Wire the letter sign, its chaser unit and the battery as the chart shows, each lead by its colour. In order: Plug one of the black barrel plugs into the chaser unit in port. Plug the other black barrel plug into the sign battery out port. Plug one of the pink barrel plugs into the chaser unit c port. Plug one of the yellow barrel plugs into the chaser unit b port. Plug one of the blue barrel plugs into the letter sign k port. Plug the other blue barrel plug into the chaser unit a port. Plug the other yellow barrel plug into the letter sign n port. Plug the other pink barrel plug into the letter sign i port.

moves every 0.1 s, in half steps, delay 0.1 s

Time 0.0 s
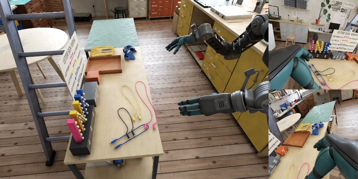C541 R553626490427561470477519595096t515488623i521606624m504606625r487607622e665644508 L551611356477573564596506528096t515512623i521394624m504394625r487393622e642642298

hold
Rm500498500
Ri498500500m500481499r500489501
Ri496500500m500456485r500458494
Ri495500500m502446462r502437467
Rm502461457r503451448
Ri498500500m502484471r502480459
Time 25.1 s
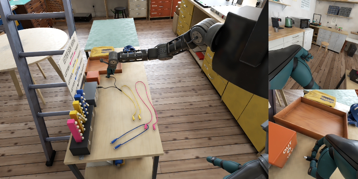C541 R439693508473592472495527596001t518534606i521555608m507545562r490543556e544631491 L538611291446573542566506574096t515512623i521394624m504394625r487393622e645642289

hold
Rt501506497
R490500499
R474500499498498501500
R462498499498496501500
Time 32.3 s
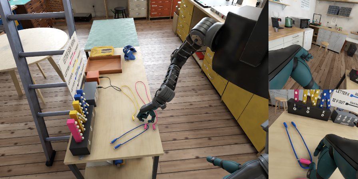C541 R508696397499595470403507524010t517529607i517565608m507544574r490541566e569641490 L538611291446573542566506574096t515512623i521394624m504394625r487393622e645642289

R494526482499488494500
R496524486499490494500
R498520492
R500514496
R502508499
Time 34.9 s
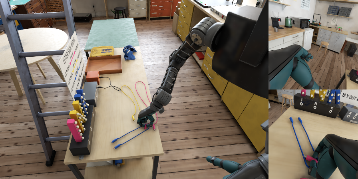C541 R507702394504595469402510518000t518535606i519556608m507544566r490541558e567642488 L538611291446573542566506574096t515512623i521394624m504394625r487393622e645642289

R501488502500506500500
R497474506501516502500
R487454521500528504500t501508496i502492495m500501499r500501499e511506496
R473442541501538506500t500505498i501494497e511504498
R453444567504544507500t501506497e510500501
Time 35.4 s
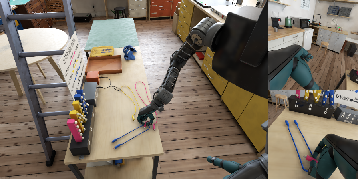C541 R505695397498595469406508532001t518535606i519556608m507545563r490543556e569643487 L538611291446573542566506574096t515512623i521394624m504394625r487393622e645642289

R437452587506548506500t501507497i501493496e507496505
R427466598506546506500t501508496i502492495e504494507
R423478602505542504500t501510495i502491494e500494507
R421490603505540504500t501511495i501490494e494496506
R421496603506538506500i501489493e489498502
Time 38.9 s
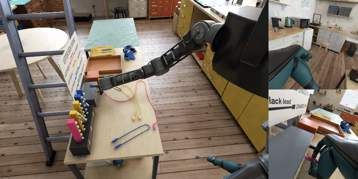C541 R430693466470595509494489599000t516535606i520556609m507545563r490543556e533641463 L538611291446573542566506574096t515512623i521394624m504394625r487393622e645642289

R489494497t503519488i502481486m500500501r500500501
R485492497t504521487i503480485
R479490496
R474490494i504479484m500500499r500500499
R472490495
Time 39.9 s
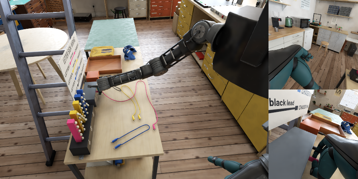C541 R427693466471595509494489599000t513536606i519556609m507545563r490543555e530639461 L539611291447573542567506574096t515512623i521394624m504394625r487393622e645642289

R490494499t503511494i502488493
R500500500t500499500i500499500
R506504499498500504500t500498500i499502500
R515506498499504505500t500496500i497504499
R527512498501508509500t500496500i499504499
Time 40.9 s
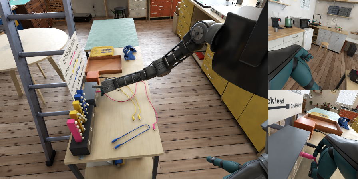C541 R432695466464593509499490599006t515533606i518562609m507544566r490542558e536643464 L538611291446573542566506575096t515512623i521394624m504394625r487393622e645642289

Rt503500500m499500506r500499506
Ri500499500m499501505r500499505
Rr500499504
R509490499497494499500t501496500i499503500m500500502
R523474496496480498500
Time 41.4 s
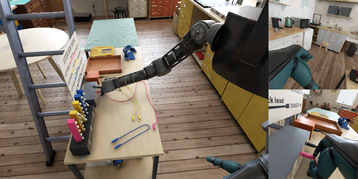C541 R432695466464593509499490599006t518532606i518562608m506544573r490540565e536643464 L538611291446573542566506574096t515512623i521394624m504394625r487393622e645642289

R546460487494462497500t500496500
R568452470491448496500t499499500
R585456451491440496500e587486591
R594466431492438493500t499501500e582478582
R597480421491438492500e573476566
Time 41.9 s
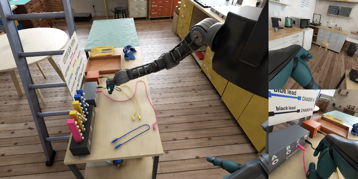C541 R451684455469594487454497589011t518528606i517565608m506543574r490540566e556641486 L538611291446573542567506574096t515512623i521394624m504394625r487393622e645642289

R596492414492440491500e563476553
R594504411492442491500e550474543
R592512407494440490500e535472537
R588522408494436490500e520470535
R583532408495432487500e500466532
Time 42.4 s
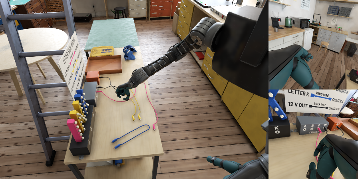C541 R476685431489595470414506551011t518529606i517565608m506543574r490540566e568634497 L538611291446573542566506574096t515512623i521394624m504394625r487393622e645642289

R570536420496432486500e482464529
R549536441497436488500e466460525
R528534465499448491500e459464521
R511524482499462494500
R500514493500478496500
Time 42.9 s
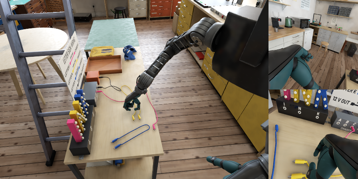C541 R489693418512595470401515506011t518529606i517565608m506543574r490540566e562626502 L538611291446573542566506574096t515512623i521394624m504394625r487393622e645642289

R499506498
R500504500499498498500
hold
hold
hold
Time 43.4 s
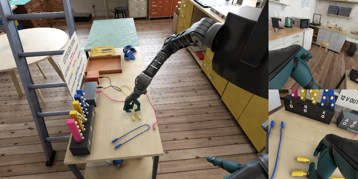C541 R489694417516594471401517500011t518529606i517565608m506543574r490540566e559624503 L538611291446573542566506574096t515512623i521394624m504394625r487393622e645642289

R501512486500488504500
R502526471501478509500
R499530466499476510500
R499526470500480507500
R500520484499488503500
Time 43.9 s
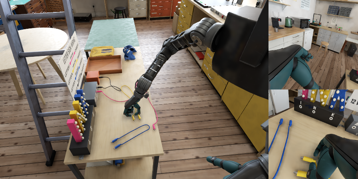C541 R489700411515595473402511484011t518529606i517565608m506543574r490540566e556626501 L538611291446573542566506575096t515512623i521394624m504394625r487393622e645642289

R500516496
hold
hold
hold
R504502500t500505500i501495500
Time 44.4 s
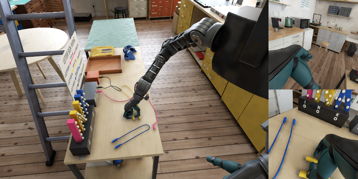C541 R488701411515595473402511483010t518529606i517565608m506543574r490540566e555627500 L538611291446573542566506574096t515512623i521394624m504394625r487393622e645642289

hold
R504504500i501495500
Ri500495500
R503506501i500495500
Rt499502500i500494500
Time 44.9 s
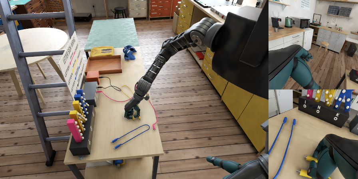C541 R489702411515595473402511482002t518534606i518558608m506543574r490540566e555627500 L538611291446573542566506574096t515512623i521394624m504394625r487393622e645642289

Rt499501500i500499499
Rt500502498i501497497
Rt500507496i501493495m500500497r500500497
R503500501t501510495i502490495
R501492502499506503500m500500497r500500497
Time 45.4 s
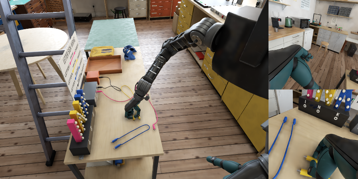C541 R489702411515595473402511483000t518534606i519556608m506543571r490540563e556627500 L538611291446573542566506574096t515512623i521394624m504394625r487393622e645642289

R500480504499516503500t500509496m500500497r500500497
R498466508500528504500t500506497i501494497m500500497
R490454515500536504500t500505498i501495498m500500497r500500497
R479452531501546506500i501495497m500500497r500501497e538522490
R466454545501554506500t500506497i501493496m500500497e537526483
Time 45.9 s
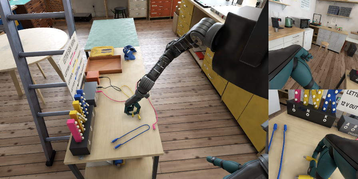C541 R487694413506595471400508504000t518534606i519556608m506543567r490540559e562630499 L538611291446573542566506574096t515512623i521394624m504394625r487393622e645642289

R454462557502558508500t500508496m500500497r500501498e530532476
R448472565502560508500t500509495i501492495m500501498r500501498e518532471
R440482572504560507500t500510495i501491495m500501498e504532467
R436490577506560506500t501511494i502489494r500501499e492532463
R431500577506558506500m500501499e479532456
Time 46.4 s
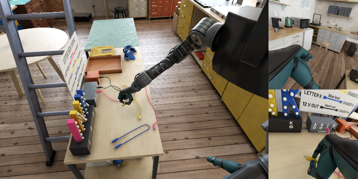C541 R474686430485596475416501554001t518535606i519556608m506544563r490542556e568638493 L538611291446573542566506575096t515512623i521394624m504394625r487393622e645642289

R427506577506558506500e467530452
R426512573507558505500e456530447
R430516566507560505500e447526441
R433520555506560503500e439522434
R438522545508558502500
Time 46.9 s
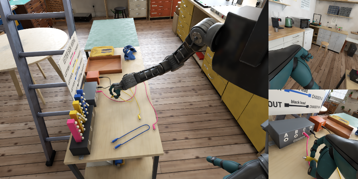C541 R453689451471595493461495592001t518534606i525555609m506545563r490543556e557646477 L538611291446573542566506575096t515512623i521394624m504394625r487393622e645642289

R448520530508550502500t502511494i496489492
R459516517508542502500
R474512508505532501500
R483508503503522501500t503511493
R493504500502512499500t503508495i496492494
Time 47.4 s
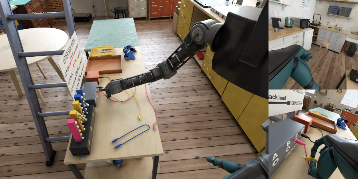C541 R444693456470595508495490599001t518534606i524555609m506545563r490543556e544648463 L538611291446573542566506575096t515512623i521394624m504394625r487393622e645642289

R497502499t502505497i496495496
Ri498495497
Ri501496498
R497498499501498502500
R484498500500492500500
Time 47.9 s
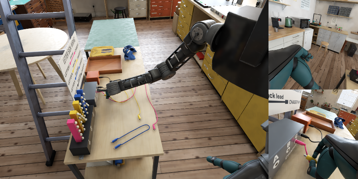C541 R443693456470595509497489599001t519534606i519556608m506545563r490543556e543648461 L538611291446573542566506574096t515512623i521394624m504394625r487393622e645642289

R468498500501488497500
R458498499501486497500
R461498497501486497500
R478500499499490498500
R494500501
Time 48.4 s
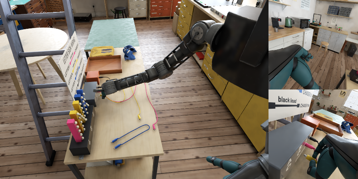C541 R435693456471596506485489598001t519534606i519556608m506545563r490543556e538645461 L538611291446573542566506575096t515512623i521394624m504394625r487393622e645642289

hold
hold
R499500498500502500500
R499500498501504502500
R492500498501504502500
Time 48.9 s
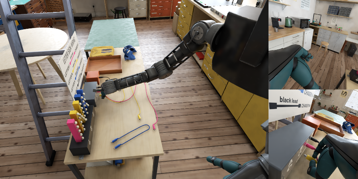C541 R435693456471595507486489598001t519534606i519556608m506545563r490543556e538645460 L538611291446573542566506574096t515512623i521394624m504394625r487393622e645642289

R486500499
R483500498
R485498497
R486498499
R488498500
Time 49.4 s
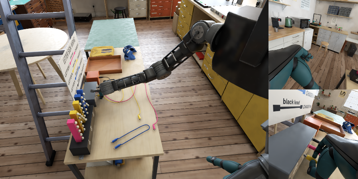C541 R431693455471595507487489599001t519534606i519556608m506545563r490543556e535644458 L538611291446573542566506574096t515512623i521394624m504394625r487393622e645642289

R490496499498500501500i501495497
Rt501507497i501494497
Rt501508496i501493496
Rt501509496i501492496
Rt502512494i502489494
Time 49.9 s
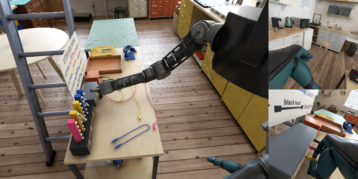C541 R431693455471595507487489599001t519535606i519556608m506545563r490543556e534644457 L538611291446573542566506574096t515512623i521394624m504394625r487393622e645642289

R490496499t503518489i504483489m500500501r500500501
R485494497t503521487i504481487
R479492496t503522486i505480486
R475490496r500500499
R472490495m500500499
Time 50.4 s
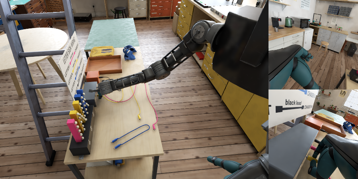C541 R430693455471596507487489599000t517536606i518556609m506545563r490543557e533643457 L539611291447573542566506574096t515512623i521394624m504394625r487393622e645642289

R472492495i505479485
R476492495
Rt504520487i505479484
hold
hold
R490494499t502511494i502488493
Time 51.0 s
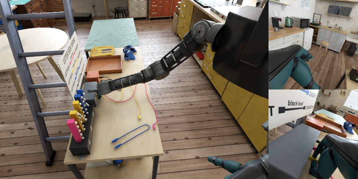C541 R428693455472596507488489599000t516536606i518556609m506545562r490543556e531642455 L539611291447573542566506574096t515512623i521394624m504394625r487393622e645642289

R500498500t501500500i500499500
R509502499500504504500t500498500i497502499e510506510
R515506498500510507500t500496500i495504499
R527512498499514510500t500495500i498504499
R530512499500516512500t500497500
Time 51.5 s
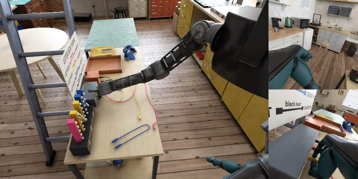C541 R429693455468595508491489599003t516534606i518559609m506545562r490543556e533643456 L538611291446573542566506575096t515512623i521394624m504394625r487393622e645642289

R519508501501510509500t500501500
Rt501501500i500502499m500499504r500499503
Rt501501500i500501499m500499506r500499505
Rt501500500m500500506r500499505
Rm500500506r500499506
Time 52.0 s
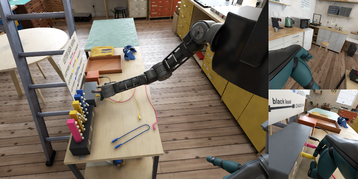C541 R433695455463593510499489599006t517532606i518562608m506544567r490542559e536645457 L538611291446573542566506574096t515512623i521394624m504394625r487393622e645642289

Rm500500502r500499505
Rm500500502r500499504
R501500502m500500502
Ri500499500
Rm500500502
Rm500500502
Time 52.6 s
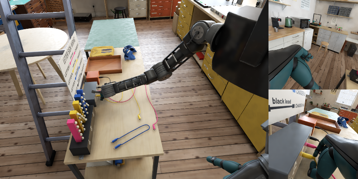C541 R433695455463593510499489599006t517532606i518561608m506544573r490540566e536645457 L538611291446573542566506574096t515512623i521394624m504394625r487393622e645642289

hold
R510492497498498501500t501496501i499504500
R523474491497494499500i499505500
R537460476495488499500t500497500
R545454451493484500500i500501500
R553460423493482500500t500501500i500499500e534514510
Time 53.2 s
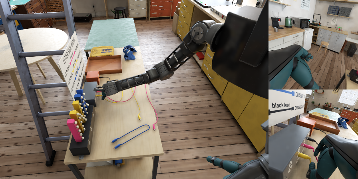C541 R438689452463593505493492599012t518528607i517566608m506544574r490540566e543648461 L538611291446573542567506574096t515512623i521394624m504394625r487393622e645642289

R555470403493482500500t500501500e528514496
R551482392494482497500e520514479
R545490386494484497500e512516465
R541496384494486497500e508514458
R541502384493486500500e508514454
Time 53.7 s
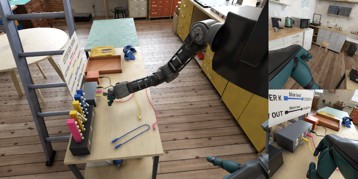C541 R451683428464593495479497598011t517529606i517565608m506544574r490540566e547651458 L538611291446573542566506575096t515512623i521394624m504394625r487393622e645642289

R539508383493484500500e508512449
R536514382494484497500e506510446
R534518383494484497500e503506445
R532524384494482497500
R529528395494482497500
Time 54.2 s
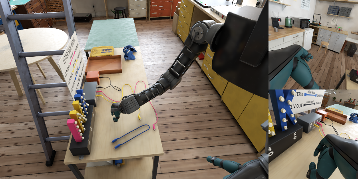C541 R461685397467593485466503594011t517529606i517565608m506544574r490540566e549654444 L538611291446573542566506575096t515512623i521394624m504394625r487393622e645642289

R524532410492482498500e502500464
R516532433492482498500e495498487
R511530459494484497500e496500500
R505522481496488498500
R503512494497494499500
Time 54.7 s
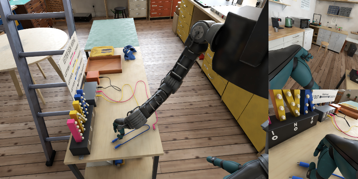C541 R467694375473593474451510586011t517529606i517565608m506544574r490540566e549654437 L538611291446573542566506574096t515512623i521394624m504394625r487393622e645642289

hold
hold
hold
hold
R493512495500498500500
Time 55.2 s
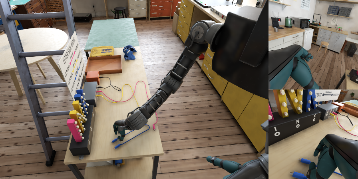C541 R467695374474593473449510586011t517529606i517565608m506544574r490540566e549654437 L538611291446573542566506574096t515512623i521394624m504394625r487393622e645642289

R486524492500496500500
R483528491
R486524492500498500500
R493520495
R499514498
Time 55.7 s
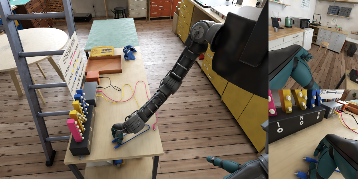C541 R464701372475593473447510584011t517529606i517565608m506544574r490540566e548653434 L538611291446573542566506575096t515512623i521394624m504394625r487393622e645642289

R500508500
hold
hold
hold
Rt500504500i501495500
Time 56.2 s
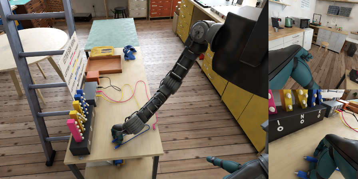C541 R464702372475593472447511584011t517529606i517565608m506544574r490540566e548653434 L538611291446573542566506574096t515512623i521394624m504394625r487393622e645642289

hold
Rt500504500i501495500
Ri500495500
Rt500502500i500495500
Rt500502500i500495500
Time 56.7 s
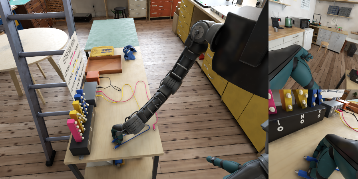C541 R464702372475593472447511584003t518533607i518558608m506544574r490540566e548653434 L538611291446573542566506574096t515512623i521394624m504394625r487393622e645642289

Ri500499500
Rt500502498i501497498m500500499r500500499
Rt501507496i502493495m500500497r500500497
Rt501508496i502491495
Rt501506497i501494496m500500497r500500497
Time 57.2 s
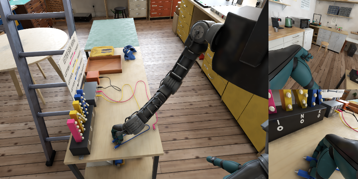C541 R464702372475593473447510584001t518534606i519556608m506544572r490540564e548653434 L538611291446573542566506574096t515512623i521394624m504394625r487393622e645642289

R500502500t500507496i500492496m500500497r500500497
Rt500508496m500500497
R500502500m500500497r500500497
Rt501509496i502491495m500500497
Rt501510495i502490494m500500497r500501497
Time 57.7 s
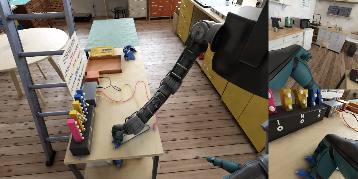C541 R464702372474593473447510584000t518535606i519556608m506544567r490540559e548653434 L538611291446573542566506574096t515512623i521394624m504394625r487393622e645642289

Ri502489494m500500497
Rm500500497
R500494500500502500500m500501498r500501499
R499478503497506499500
R495460515496512498500
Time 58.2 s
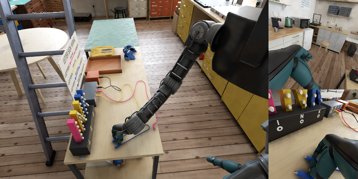C541 R464701372474593473448511585001t518535606i519556608m507545563r490542557e548653434 L538611291446573542566506574096t515512623i521394624m504394625r487393622e645642289

R489446537495518496500r500501499
R482444564493524495500
R473456594493530495500e493498536
R466478612493532495500e493496543
R458496619491532496500e495496542
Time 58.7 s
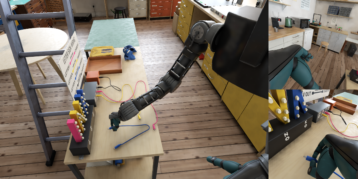C541 R459689388472592473467518593001t518535606i519556608m507545563r490543556e547653438 L538611291446573542566506574096t515512623i521394624m504394625r487393622e645642289

R458510607491530496500e496496533
R458518591492530498500e492494518
R463520563493526500500e489494504
R470518536495522499500
R481512515497514499500
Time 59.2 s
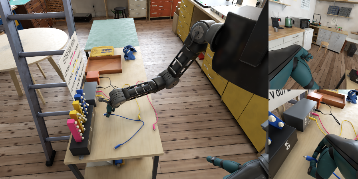C541 R449692411467590473492526596001t518535606i519556608m507545563r490543556e546652445 L538611291446573542566506575096t515512623i521394624m504394625r487393622e645642289

R490506503
hold
R502500499500500500500
hold
R490500499
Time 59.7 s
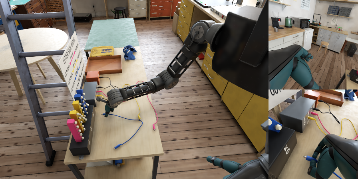C541 R447693412466590473497527596001t518535606i519556608m507545563r490543556e544651444 L538611291446573542566506574096t515512623i521394624m504394625r487393622e645642289

R474500499500498500500
R462498499500496500500
R460498498498496501500
R464498498
R473500497
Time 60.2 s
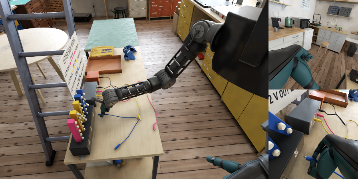C541 R438693412466590472494528596001t518535606i519556608m507545563r490543556e538648441 L538611291446573542566506575096t515512623i521394624m504394625r487393622e645642289

R480500498
R485498497
R486498499
R487498501
R488496500
